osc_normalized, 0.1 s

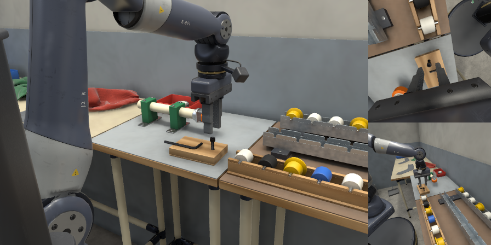R 323 -326 85, 0 1 -100, -74 68 1, 30. Base. Camera -385 -153 384, 92 -14 -37, -16 -99 -5

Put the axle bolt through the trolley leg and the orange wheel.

[0.000, -0.001, -0.047, 0.000, 0.000, 0.000, 0.45, 0.000, 0.000, 0.000]
